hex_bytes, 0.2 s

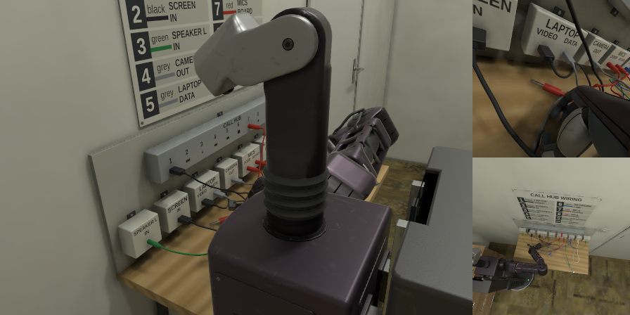R -21 557 785, -24 97 -6, -22 1 97, 15, tips 14 20 91, 14 59 91, 5 36 62, -8 34 55, -18 33 50. Base. Camera 1422, -2 40 92, 100 5 0

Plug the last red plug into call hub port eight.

8068217357CC7FD8DECFF800800800800800800800800800800800800800800800800800800
